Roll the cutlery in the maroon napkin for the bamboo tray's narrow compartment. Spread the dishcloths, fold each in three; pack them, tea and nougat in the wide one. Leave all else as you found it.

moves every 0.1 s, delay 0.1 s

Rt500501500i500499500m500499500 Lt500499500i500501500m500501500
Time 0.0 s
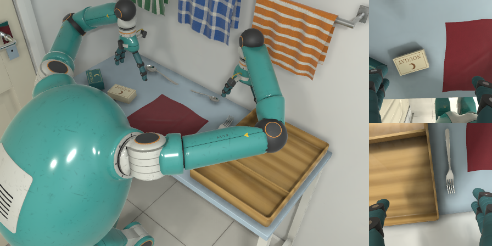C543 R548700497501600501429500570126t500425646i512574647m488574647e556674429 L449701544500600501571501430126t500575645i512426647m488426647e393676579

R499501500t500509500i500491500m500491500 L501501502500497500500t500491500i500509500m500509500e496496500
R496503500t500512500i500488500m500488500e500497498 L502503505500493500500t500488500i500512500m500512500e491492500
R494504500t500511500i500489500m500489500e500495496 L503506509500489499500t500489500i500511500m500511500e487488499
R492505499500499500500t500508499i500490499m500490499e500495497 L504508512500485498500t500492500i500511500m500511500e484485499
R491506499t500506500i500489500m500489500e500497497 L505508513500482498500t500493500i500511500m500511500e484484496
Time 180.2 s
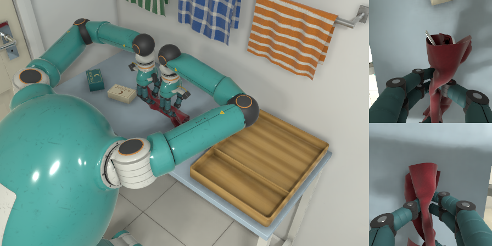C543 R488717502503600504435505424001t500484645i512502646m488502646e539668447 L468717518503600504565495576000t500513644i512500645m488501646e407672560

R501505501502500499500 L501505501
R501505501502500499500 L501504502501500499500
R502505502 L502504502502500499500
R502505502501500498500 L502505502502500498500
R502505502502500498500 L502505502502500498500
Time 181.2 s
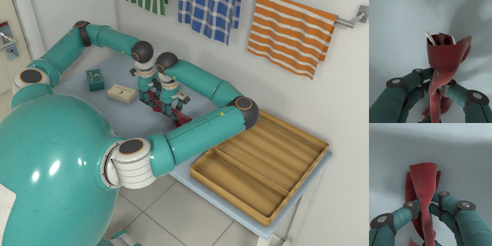C543 R490722504509599511436514425001t500484645i512502646m488502646e539671447 L470723520509599510565486575000t500513644i512500645m488501646e406675560

R502504502502500498500 L501505503502500499500
R502505503 L502505503502500499500
R503504503502501499500 L502504502502500498500
R503504503502500498500 L502503502502500498500
R502504502502500498500e500496499 L502503503502500498500
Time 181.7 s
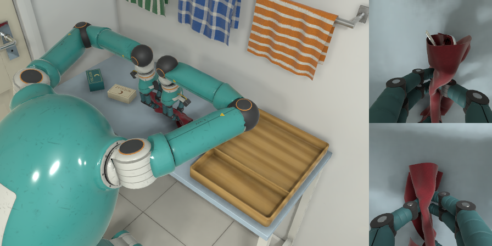C543 R491725506511598514436518426001t500484645i512502646m488502646e540672446 L471725522512598514564482575000t500513644i512500645m488501646e406676560

R502504503502500498500e500498500 L503504503502500498500
R503503503502500498500 L503503503502500498500
R503503502502500498500 L503503503502500498500
R503502503503500498500 L503502504502500498500
R503503503502500498500 L502503503502500498500e499498500
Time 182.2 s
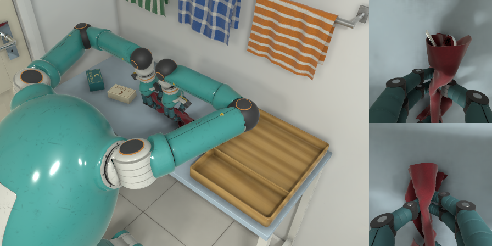C543 R493727508515597518437523426001t500484645i512502646m488502646e540672446 L472727524516597517563476574000t500513644i512500645m488501646e406677560

R503503504502500498500 L502503503502500498500
R503503503502500498500 L503502504502500498500
R503503503502500498500 L503503504503500498500
R503503504502500498500 L503503504
R503503504502500498500 L503502504502500499500
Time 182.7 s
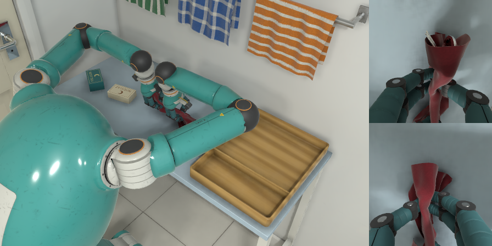C543 R494728510519596522438529427001t500484645i512502646m488502646e540673446 L474729526519596522562471573000t500513644i512500645m488501646e405677560

R503502504503500498500 L503502504502500498500
R503502503503500498500 L503502503503500498500
R503502503502500498500 L503502503503500498500
R504502504502500498500 L503502504502500498500
R503502504502500498500 L503502504502500498500
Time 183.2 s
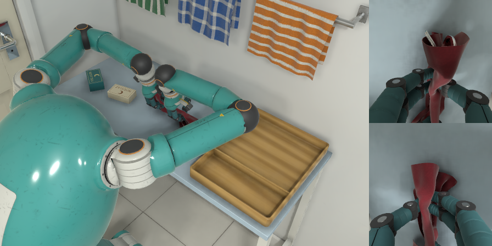C543 R496730512522594526439534429001t500484645i512502646m488502646e540674447 L476730528522594526561466571000t500513644i512500645m488501646e406678560

R503502503502500498500 L503502504502500498500
R503502503503500498500 L503502503502500498500
R503502504503500498500 L503501504502500498500
R504502504502500498500 L503501504503500498500
R504502504502500498500 L503501504503500498500
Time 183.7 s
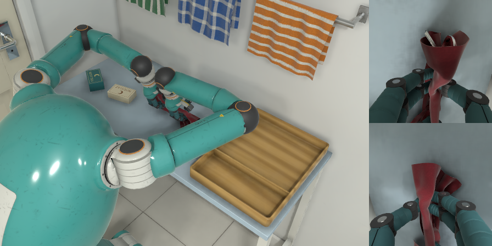C543 R498731514526592530440540430001t500484645i512502646m488502646e540675447 L478731530526592529560461570000t500513644i512500645m488501646e405679560

R503502503502500498500 L503501503502500497500
R503501503502500498500 L503502504502500497500
R503501504503500498500 L503502504503500498500
R504502504503500498500 L503501504503500498500
R504502503502500498500 L504501504502500498500
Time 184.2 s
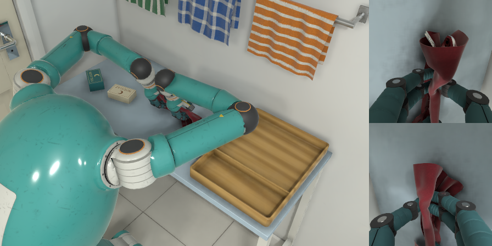C543 R500732516529589534442545432001t500484645i512502646m488502646e540675447 L480732532530589534558455568000t500513644i512500645m488501646e405680561

R503501504502500498500 L503501504502500498500
R503501504503500498500 L503501504503500498500
R504501504503500498500 L503500504503500498500
R504501504502500498500 L503501504502500498500
R503501503502501498500 L503501504502500498500
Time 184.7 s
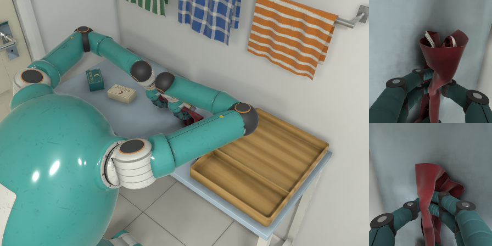C543 R502732519532587539444550434001t500484645i512502646m488502646e540676447 L482733535533587538557450565000t500513644i512500645m488501646e406680560

R502500503502501498500 L502501503502500498500
R502500501 L502500501
hold
hold
hold
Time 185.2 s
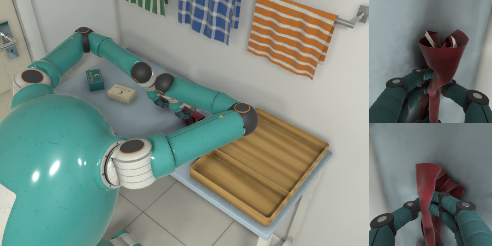C543 R503732520535585540444553436001t500484645i512502646m488502646e540677447 L483733536535585540555447564000t500513644i512500645m488501646e406681560

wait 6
Lt500501500
Lt500507501
Lt500507501
Lt500507501
Lt500507500
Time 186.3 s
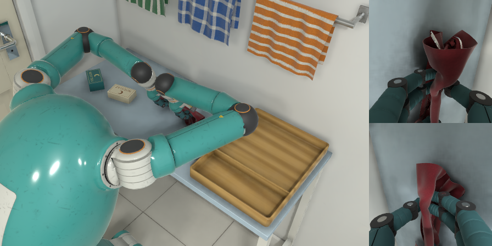C543 R503732520535585540444553436001t500484645i512502646m488502646e540677447 L483733536535585540555447564000t500519645i512504643m488505644e406681560

Lt500507501
Lt500507500
Lt500508500
Lt500507500
hold
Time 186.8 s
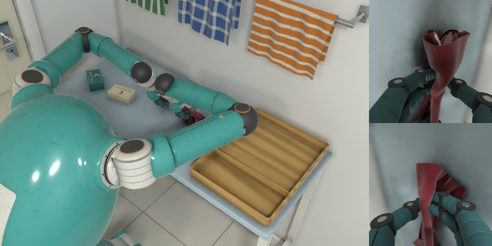C543 R503732520535585540444553436001t500484645i512502646m488502646e540677447 L483733536535585540555447564008t500530646i512504643m488506643e406681560

hold
hold
Lt500501500
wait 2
Lt500491500i500490502m500491502
L500500501499499501500t500492500i500475503m500466503
L500499502497499503500i500474503m500462502
L501499502494500505500i500480502m500471501
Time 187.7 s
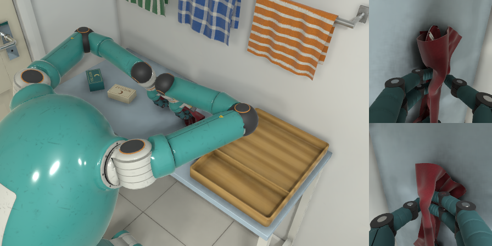C543 R503732520535585540444553436001t500484645i512502646m488502646e540677447 L483733536534585540555448565015t500528646i512496645m488497645e406681560

Ri500493497 L502499503493500506500m500491500
L502500504493500507500m500502501e501495500
L502501504492500507500i500498500e501495500
L502502504492500506500
L502502504494500505500m500502500
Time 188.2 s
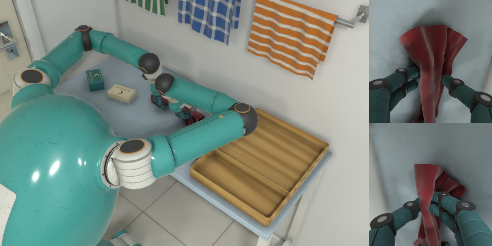C543 R503733520535585540444553436001t500484645i512501646m488503646e540677447 L483733537524593528560463571034t500526646i512476647m488474647e406679560

L502502503495500504500
L502502502496500503500
L501501501498500502500
hold
L500500500
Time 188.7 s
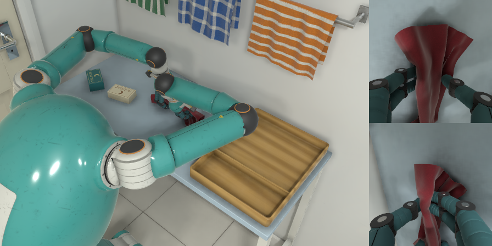C543 R503732520535585540444553436001t500484645i512501646m488503646e540677447 L484734539517597520563474574034t500526646i512476647m488475647e407680560

hold
Lt500497500i500502500m500503500
Lt500495500i500505500m500506500
Lt500495500
Lt500495500i500505500m500506500
Lt500495500i500505500m500506500
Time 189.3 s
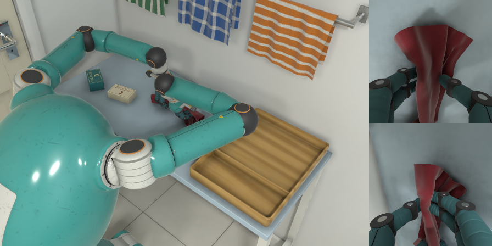C543 R503732520535585540444553436001t500484645i512501646m488503646e540677447 L484734539517597520563474574024t500521646i512480647m488480647e407680560

Lt500495500i500505500m500506500
Lt500495500i500505500m500506500
Lt500495500i500505500m500506500
Lt500495500i500505500m500506500
L500501500t500495500i500505500m500506500
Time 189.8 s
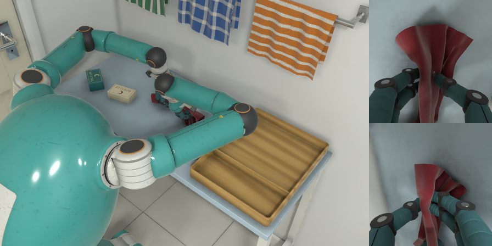C543 R503732520535585540444553436001t500484645i512501646m488502646e540677447 L484734539517597520563474574009t500514646i512487647m488488647e407680560

Lt500495500i500505500m500506500
Lt500494499i500506499m500507499
Lt500498499i500506500m500508499
Li500507499m500504498
Li500507499
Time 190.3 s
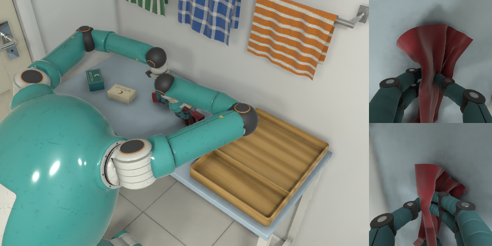C543 R503732520535585540444553436001t500484645i512502646m488502646e540677447 L484734539517596520562474574005t500514647i512491648m488492649e407680560

L500502500i500508499
Lt500495498i500504498m500504498
Lt500492497i500506497m500506498
R500500501 Lt500488496i500508496m500509497
L499503500t500489496i500508496
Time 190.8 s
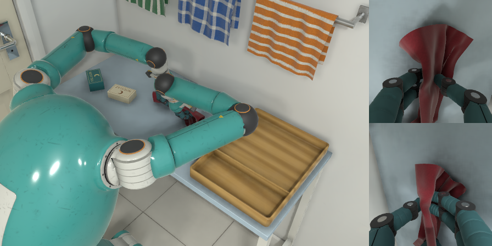C543 R503732520535585540444553436001t500484645i512502646m488502646e540677447 L484734539517596520562473573001t500513646i512494647m488495647e407680560

Lt500491497i500506498m500506498
Lt500493497i500505497
Li500505498m500505498
hold
hold
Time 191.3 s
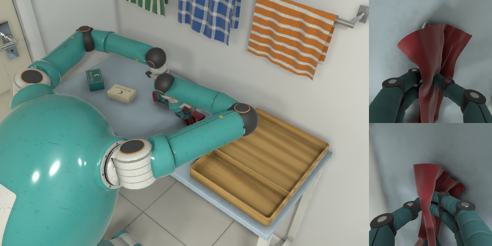C543 R503732520535585540444553436001t500484645i512502646m488502646e540677447 L484734538517596520562473573000t500512646i512494647m488495647e407680560

L500504500
hold
hold
L500502501
Lt500492497i500506497m500506497
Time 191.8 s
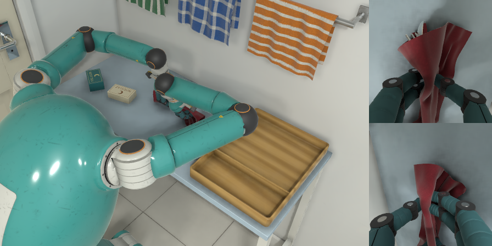C543 R503732520535585540444553436001t500484645i512502646m488502646e540677447 L484735538517597520563474574000t500512645i512494647m488495647e408680560

Lt500491497i500507497m500507497
hold
Li500507497m500507497
Lt500491496
hold
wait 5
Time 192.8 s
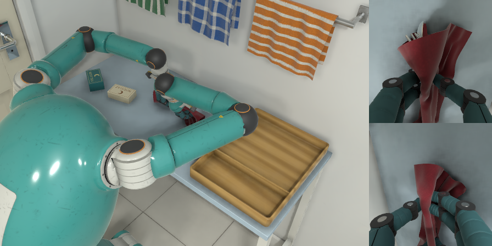C543 R503732520535585540444553436001t500484645i512502646m488502646e540677447 L484735538517596520563474574000t500511645i512494647m488495647e407680560

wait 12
L500501500
hold
hold
R500498499500499501500 L499499500
R500497499499499501500 L499497499t500489495i500508496m500509496
R499496499498500502500 L499494499i500509496
R498494498497500502500 L499492498
R498493498497499502500 L498492498
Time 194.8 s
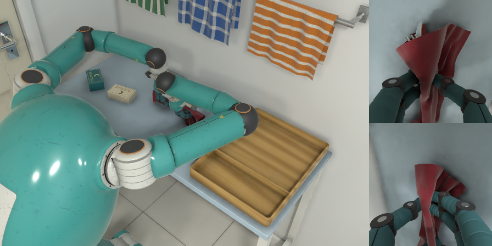C543 R503731520533586539444551435001t500484645i512502646m488502646e540676447 L484734538517597520563474574000t500511645i512494647m488496647e407680560

R498494498497499503500e500493499 L498492497
R498495497497500503500e499493500 L497493497
R497495496497500503500 L497494497
R497494496497500503500 L497494496
R497495496497500502500 L496494495499500501500
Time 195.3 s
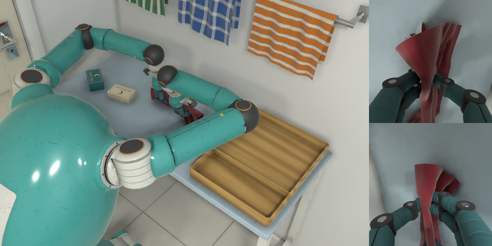C543 R501728518528590534442544432001t500484645i512502646m488502646e540673446 L482730537517596520563474574000t500511645i512494647m488496647e407677560

R497495497497500502500 L496495495
R497496497497500502500 L496496495500500500500
R497497497498500502500 L497497496
R498498497 L498498497
hold
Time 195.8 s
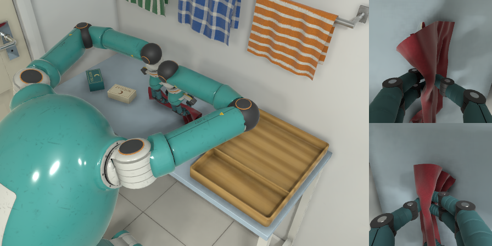C543 R500726516524592530440538429001t500484645i512502646m488502646e540672446 L480728534517597520563474574000t500511645i512494647m488496647e406676560

R500500500499500500500
hold
hold
hold
R498496498500500501500 L498496498
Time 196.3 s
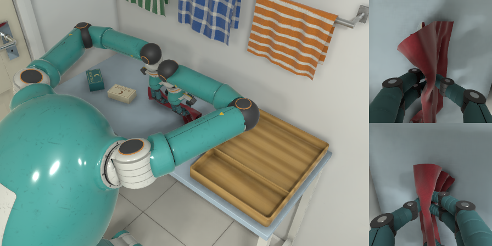C543 R500726516524593529440538429000t500484645i512502646m488502646e540672446 L480728534517597520563474574000t500511645i512494647m488496647e406676560

R497493496499501501500 L496492496499500501500
R495489494498501502500 L495489494
R493487493497500503500 L494488493499500501500
R494487493497500502500 L493487493498501502500
R493489492497500502500 L493488492
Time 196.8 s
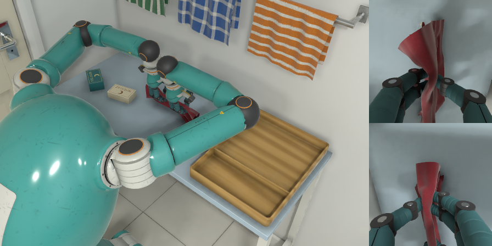C543 R497721513522594526439534428001t500484645i512502646m488502646e539669446 L478723531515597518563476574000t500511645i512494647m488496647e406674560

R492489491497500503500 L492489491498500502500
R493489491497501503500 L492489491498500502500
R492490491497501503500 L492489490497500502500
R491491491497500503500 L491491490497500502500
R492492491497499503500 L491492491498500502500
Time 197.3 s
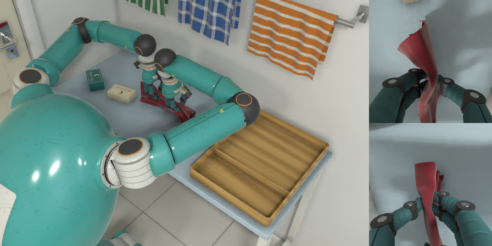C543 R493716508517596521437527427000t500484645i512502646m488502646e539666446 L474717526512598514564481574000t500511645i512494647m488496647e406671560

R493493491497500502500 L493493491498500502500
R494495493498500501500 L495495493498500502500
R495497495498500501500 L496497495
L497498497499500501500
L499499499
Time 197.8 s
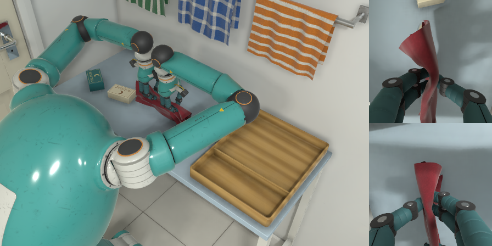C543 R489712504514598516436521426001t500484645i512502646m488502646e539664446 L470714522509599511565486575000t500511645i512494647m488496647e406669560

R500500500
hold
hold
hold
hold
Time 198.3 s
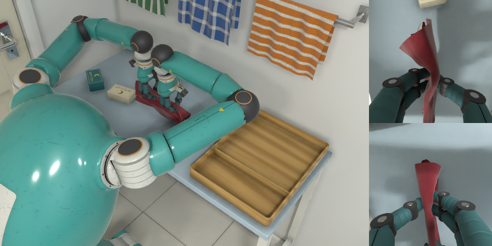C543 R489712504514598516436521426000t500484645i512502646m488502646e539664446 L470714522509599510565487575000t500511645i512494647m488496647e406669560

hold
hold
hold
hold
hold
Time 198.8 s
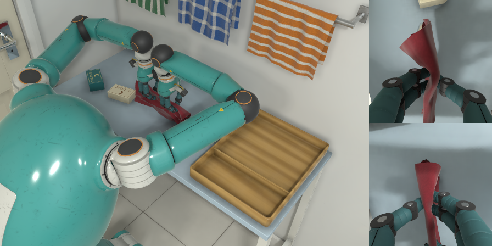C543 R489712504514598516436521426000t500484645i512502646m488502646e539664446 L470714522509599510565487575000t500511645i512494647m488496647e406669560

hold
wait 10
L500500500
R500503500499500501500 L500503500
R500506500498500502500 L501506500499500501500
R500509501497499503500 L501509501497500502500
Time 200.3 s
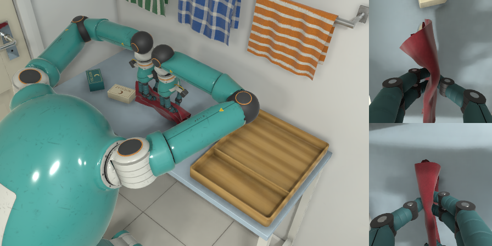C543 R489713504513598514436519426000t500484645i512502646m488502646e539665446 L470715522509599510565487575000t500511645i512494647m488496647e406669560

R501510501497499504500 L501511501496499503500
R501511501497500504500 L501512501496499503500
R501511501496500503500e501504500 L502511501497500503500
R501510501496499503500 L502510502497500503500e501504500
R501509502496500504500 L502510502497500503500e501504500
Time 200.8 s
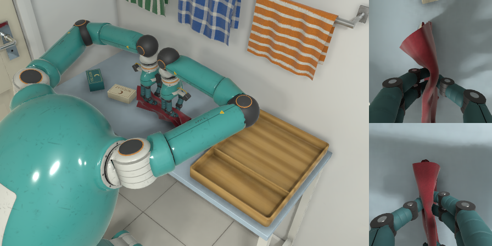C543 R490719504506599508435510424001t500484645i512502646m488502646e539668446 L470721522503600504565495576000t500511645i512494647m488496647e407673560

R502509502496500504500 L502509502497500502500e501506500
R503510503496500503500 L503509503496500503500e501506500
R503509504497500503500 L503508504496500503500
R503508505497500504500 L503509504497500503500
R504508504496500504500 L504508505497500503500
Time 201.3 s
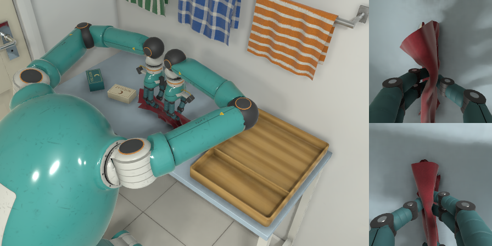C543 R491724506500600501435500424000t500484645i512502646m488502646e539672447 L471726524497600497565504576000t500511645i512494647m488496647e407676560

R504507504496500503500 L504507505496500503500
R504507505496500503500 L504506505496500502500
R504506506496499503500 L504506505497500502500
R504506505496499504500 L505505505497500503500
R505506505496500504500 L505505506497500503500
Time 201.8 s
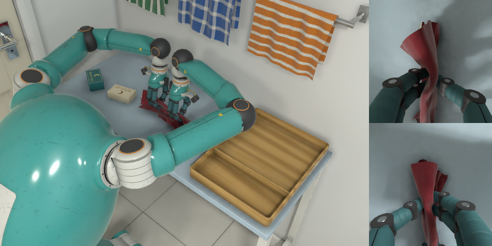C543 R493728508493599492436490424000t500484645i512502646m488502646e538675449 L474730526492599490564513576000t500511645i512494647m488496647e409679559

R506506506497500503500 L505505506497500503500
R505505506497500503500 L505505506497500503500
R505505506496500503500 L505504506496500503500
R506505507496500503500 L506504507496500503500
R506504507496500503500 L506504507497500502500
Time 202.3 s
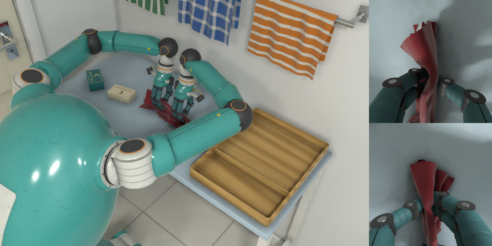C543 R496731511487598485437480425000t500484645i512502646m488502646e537678452 L476732529486598483563522574000t500511645i512494647m488496647e412681558

R506504507496500504500 L506503507497500502500
R506504508496500504500 L506503507497500503500
R506504508496500503500 L507503507497500503500
R506503507497500503500 L506502508497500502500
R505503506498500503500 L506502507497500502500
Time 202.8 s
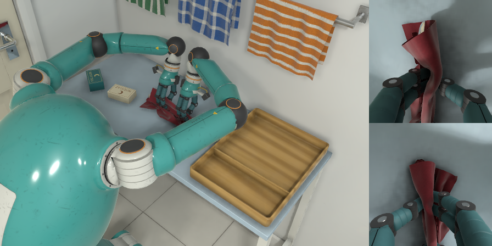C543 R499733515480595477438470427000t500484645i512502646m488501646e533680456 L480734533481595477562530573000t500511645i512495647m488495647e417683556

R505502505498500502500 L505502506498500502500
R504501504498500501500 L504501504
L502500502500500501500
hold
R500501500
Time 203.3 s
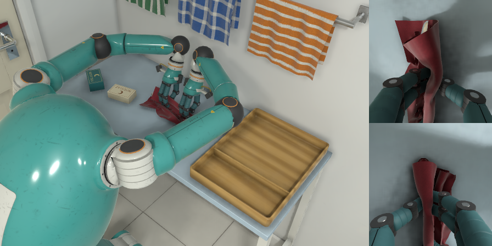C543 R501734517477594474439466428001t500484645i512502646m488501646e531681459 L481735535478594474561534571000t500511645i512495647m488495647e420683554

L500500500
hold
hold
hold
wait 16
R501500501501500499500t500509497i500493497m500494497 L501500501501500499500t500490496i500507497m500508496
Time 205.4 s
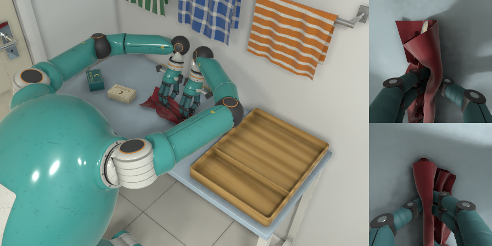C543 R501734517477594474439466428001t500484645i512502646m488501646e531681459 L481735535478594474561534572000t500511645i512495647m488495647e420683554

R502500502502500497500t500503498i500502499m500503499 L502499502502500497500t500497498i500499499m500500498
R502500502503500497500t500496500i500514500m500515501 L502499502503500497500t500507500i500488500m500488500
R502500502504500497500t500492501i500519500m500519501 L501499502504499497500t500512500i500483500m500483500
R502499502504500497500t500491501i500518500m500518501 L501499501504499497500t500513500i500484500m500484500
R502499502503500497500t500495500i500511500m500510500 L501499501503500498500t500508500i500491500m500491500
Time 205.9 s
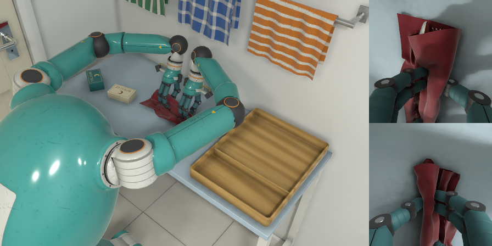C543 R502734518482596479438473427019t500479645i512516646m488515647e532680458 L482735536483596479562527574019t500519645i512483646m488483647e419683555

Rt500498500i500504500 Lt500503500
R501500501 L501500501
Lt500499500
R500500500
hold
